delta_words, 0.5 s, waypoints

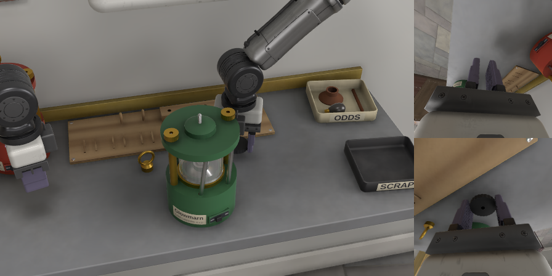R 60 758 871, 0 100 0, 99 0 -12, 46. L -295 655 661, 0 100 1, -41 -1 91, 16. Base. Camera 786, 0 65 76, 100 0 0

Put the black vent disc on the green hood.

R left 74 up 167 near 28 ccw 20 close 7 L right 0 B500500500
